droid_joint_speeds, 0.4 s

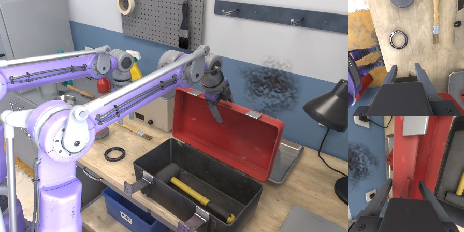R joints 8 7 76 4 50 85, 579 -245 297, 54 -4 -84, -84 5 -54, 66. L joints -9 7 88 -1 83 95, 447 108 193, 0 0 -100, 100 -6 0, 44. Torso joints 302. Camera -179 -621 767, 68 53 -51, 62 -79 0

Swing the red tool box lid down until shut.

[0.06, -0.78, 0.10, 0.11, -0.28, -0.11, 0.23, 0.00, 0.00, 0.00, 0.00, 0.00, 0.00, 0.45, 0.000]
